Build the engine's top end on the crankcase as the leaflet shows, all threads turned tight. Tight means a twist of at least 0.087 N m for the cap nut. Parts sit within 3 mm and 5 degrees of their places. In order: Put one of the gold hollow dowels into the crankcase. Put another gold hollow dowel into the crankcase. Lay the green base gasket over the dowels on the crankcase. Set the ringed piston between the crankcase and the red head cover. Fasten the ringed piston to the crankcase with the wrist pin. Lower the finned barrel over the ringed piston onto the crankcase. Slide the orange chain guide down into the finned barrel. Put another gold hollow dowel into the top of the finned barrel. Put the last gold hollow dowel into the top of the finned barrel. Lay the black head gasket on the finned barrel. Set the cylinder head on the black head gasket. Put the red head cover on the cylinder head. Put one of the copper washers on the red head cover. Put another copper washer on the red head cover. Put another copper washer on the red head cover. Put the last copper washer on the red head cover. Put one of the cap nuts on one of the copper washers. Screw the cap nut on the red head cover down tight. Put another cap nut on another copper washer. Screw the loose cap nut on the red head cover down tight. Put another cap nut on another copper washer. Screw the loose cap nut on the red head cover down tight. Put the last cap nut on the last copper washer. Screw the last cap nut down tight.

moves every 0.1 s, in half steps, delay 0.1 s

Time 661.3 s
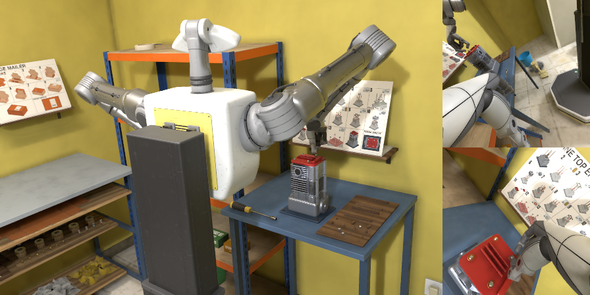C519 R581646643506599491538507592005t517536623i518566624m507547580r489544571e608540563 L451680649500600500406500535074t509510633i516388634m506453581r489457572e368566648

R501498496499478502500
R501498498499480504500
R501498498499480504500
R501498496499478502500
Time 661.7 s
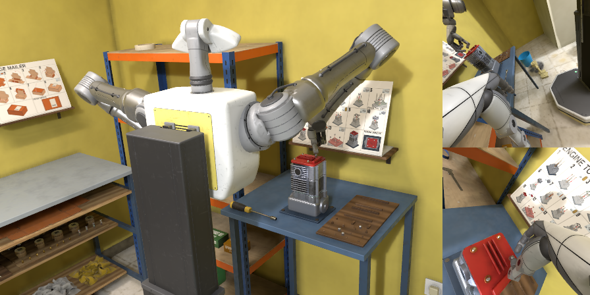C519 R581646643506599490522508597005t517536623i518566624m507547580r489544571e609539561 L450680649500600500406500535074t509510633i516388634m506453581r489457572e368566648

R501498496499478502500
R501498498499478504500
R501498498499480504500e509510490
R501498496499480502500
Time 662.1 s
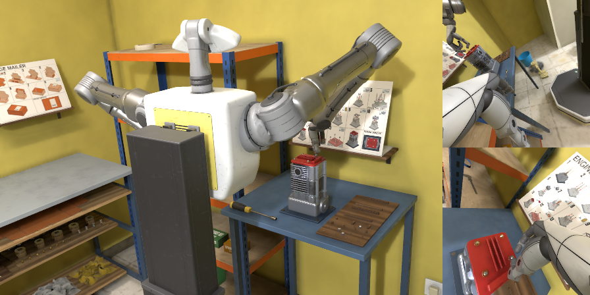C519 R581646643506599490505510599005t517536623i518566624m507547580r489544571e610539559 L450680649500600500406500535074t509510633i516388634m506453581r489457572e368566648

R501498496499478502500
R501498496499478504500
R499498497499480504500
R501498498499480502500
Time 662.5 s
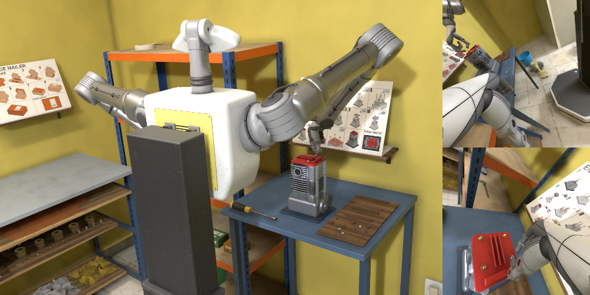C519 R581646643505599490489511599005t517536623i518566624m507547580r489544571e610538558 L450680649500600500406500535074t509510633i516388634m506453581r489457572e368566648

R501498496499478502500
R501498496499480502500
R501500496499482502500
R499504496499486502500
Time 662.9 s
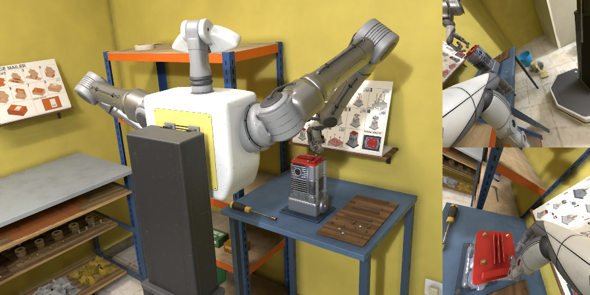C519 R582646643506599490473511596005t517536623i518566624m507547580r489544571e607534560 L450680649500600500406500535074t509510633i516388634m506453581r489457572e368566648

R499508497e501510509
R501514498500498500500
R501514496
hold
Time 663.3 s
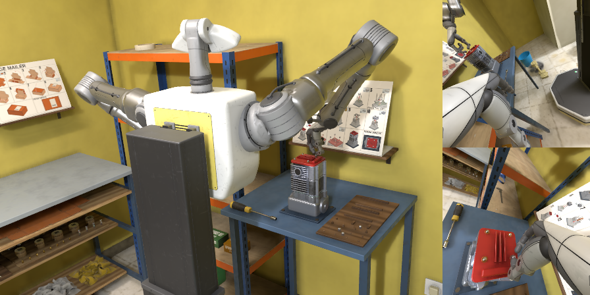C519 R582649643506599490470511595005t517536623i518566624m507547580r489544571e608537561 L451680649500600500406500535074t509510633i516388634m506453581r489457572e368566648

R499502496
hold
hold
Rt501502500i500498500
Rt501506500i500495500
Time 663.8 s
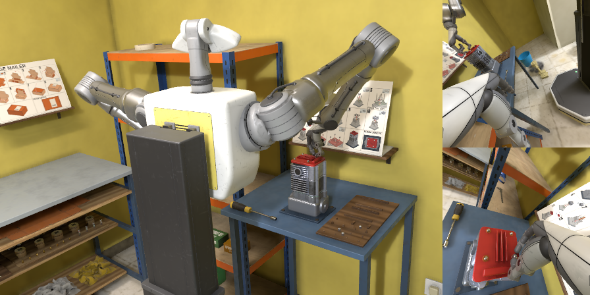C519 R581649643506599490470511595005t517536623i519566624m507547580r489544571e608538561 L450680649500600500406500535074t509510633i516388634m506453581r489457572e368566648

Ri500495500
Rt501506500i501494500
Rt500501500i501494500
Rt501505498i501495497
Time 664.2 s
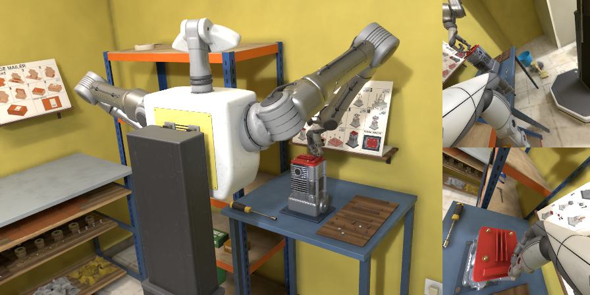C519 R582649643506599490470511595000t518541623i519562625m507547580r489544571e608538561 L450680649500600500406500535074t509510633i516388634m506453581r489457572e368566648

Rt501506497i501495496m500500498r500500498
Rt501508497i501494496m500500497
R501498496i501494498r500500497
Rt501509498i501493498m500500498
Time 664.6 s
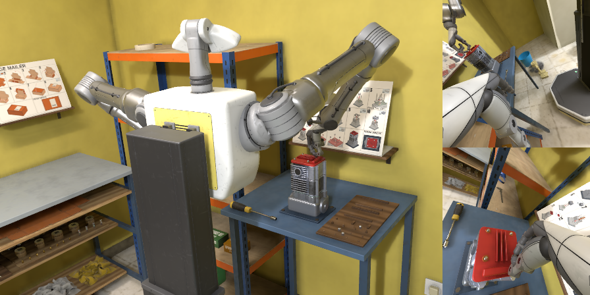C519 R581649643506599490470511595000t518541623i519561624m507547578r489544569e608538561 L450680649500600500406500535074t509510633i516388634m506453581r489457572e368566648

Rt501509497i501492497m500500498r500500498
Rt501510496i501491496m500500498
hold
R501502498t502512495i502490495m500500498r500501499
hold
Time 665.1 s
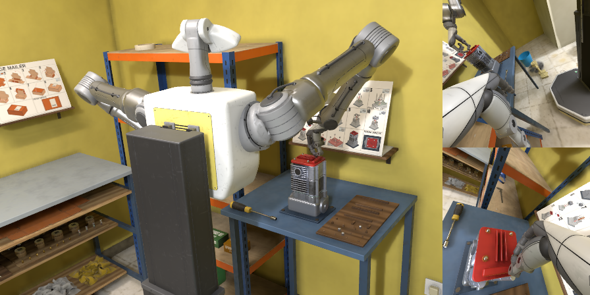C519 R581649643506599490470511595000t518541623i519560624m507547575r489544567e608537561 L450680649500600500406500535074t509510633i516388634m506453581r489457572e368566648

Rt502513494i502489494m500500498r500501498
Rt502514494i502488493
Rt502515494i502487493
Rt502516494m500500499r500500499
Rt502517493i502486492r500500499
Rt502517493i502485492m500500499
R499504497500514500500t502518492m500500499r500500499
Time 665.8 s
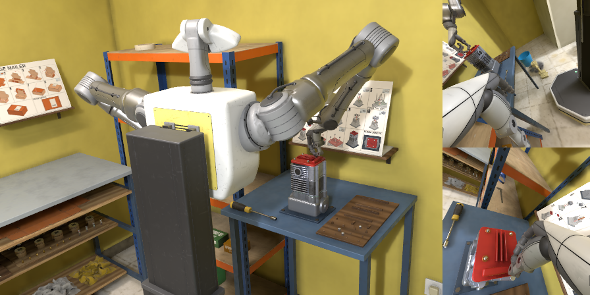C519 R582649643506599490470511595000t518541623i519560624m507547573r489545564e608537561 L450680649500600500406500535074t509510633i516388634m506453581r489457572e368566648

R499504497501536496500t502519491i503484491m500501498
R499502496504552495500t503520491r500501499
R499502496506558496500t503521490i503483490r500501499
R497502497504560495500t503522490i500482489m500500499e505532512
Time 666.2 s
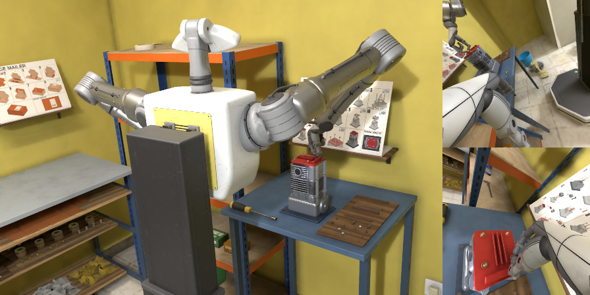C519 R582649643505599490499510600000t518541623i523560624m507548571r489546563e614547557 L451680649500600500406500535074t509510633i516388634m506453581r489457572e368566648

R495502496504560495500t503522489r500500499
R495504496504558493500t504524488i503481489m500500499r500500499e484514535
R495504496502558492500t504525488m500500499
R494504498502560494500t504526487i503481489r500500499
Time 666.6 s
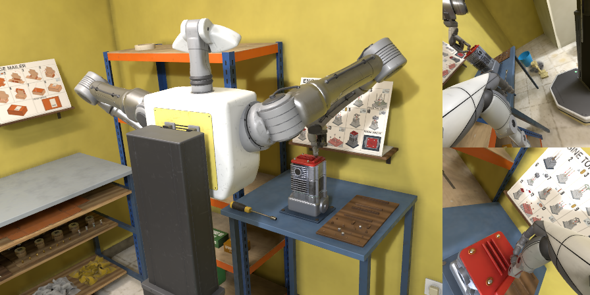C519 R582649642506599491543506590000t518540624i520559624m507548570r489546562e612549563 L451680649500600500406500535074t509510633i516388634m506453581r489457572e368566648

R494504498504560495500t504526486i504481488m500500499e469508549
R494504500504558493500
R494504500502558492500
R494504500502558494500t504526487i504480488m500501499r500501499e460508552
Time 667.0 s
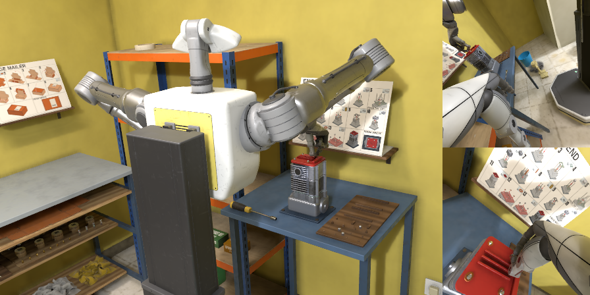C519 R582649642506599491578501563000t518541623i520559624m507548569r489546561e606550572 L451680649500600500406499535074t509510633i516388634m506453581r489457572e368566648

R496504501502558494500
R496502501502546494500
R496504501501524496500
hold
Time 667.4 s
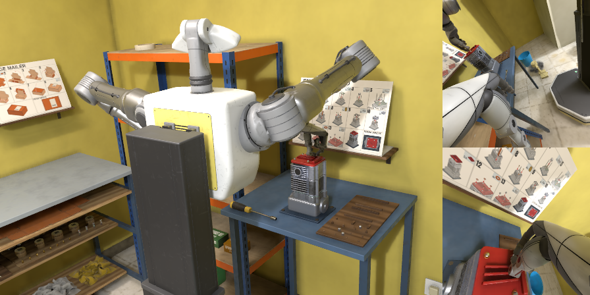C519 R581649642506599490595497531000t518541623i519560624m507549568r489547561e600551579 L450680649500600500406500535074t509510633i516388634m506453581r489457572e368566648

hold
hold
hold
R497502501t502514494i502489494
R497500501t500499500i500499500
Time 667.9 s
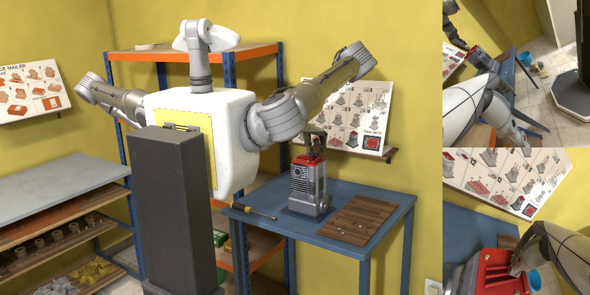C519 R581649642506599490595497530000t518541624i519560624m507549568r489547561e600551579 L450680649500600500406500535074t509510633i516388634m506453581r489457572e368566648

R497498501i500501500
R498496499
R499486496t500498500i500501500
R501472490i500502500
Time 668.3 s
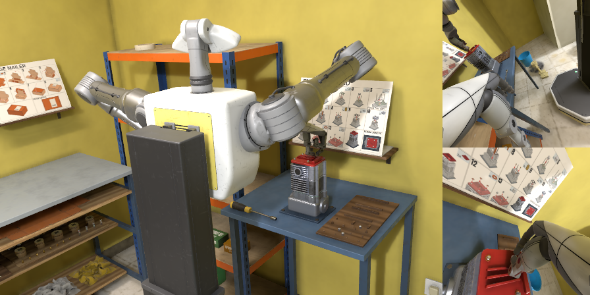C519 R581648643506599490595497530000t518540623i519561624m507549568r489547561e600550579 L450680649500600500406500535074t509510633i516388634m506453581r489457572e368566648

R505468485t499495500i499505500m500499504r500498503
R506474483t499496499m500499506r500497507
R504482487i500503499m500500506r500497507
R502488492t500499499m500499504r500499506
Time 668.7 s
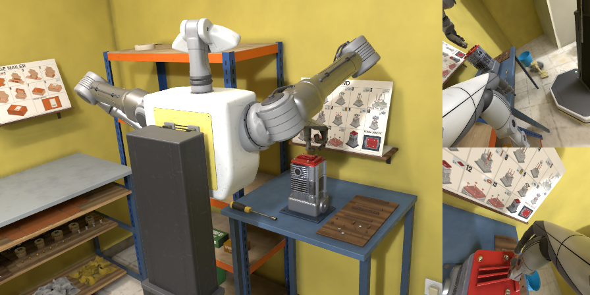C519 R582642640506599491595497530005t517535623i518566624m507548573r489544566e601547576 L450680649500600500406500535074t509510633i516388634m506453581r489457572e368566648

R499494496m500500503r500500504
Rr500500503
Rm499499505
Rr500500501
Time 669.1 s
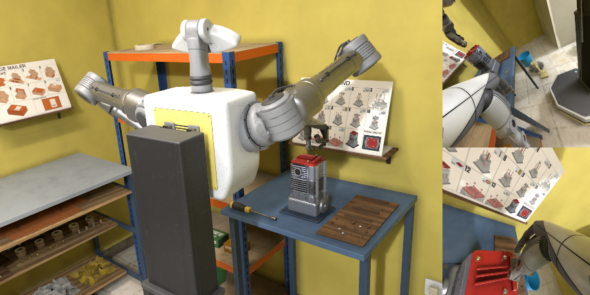C519 R582642640506599490595497530005t517535622i519566624m507548577r489544571e601546575 L450680649500600500406500535074t509510633i516388634m506453581r489457572e368566648

R501498496
R501498496
hold
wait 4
R498504499499494502500t500501500i500499500
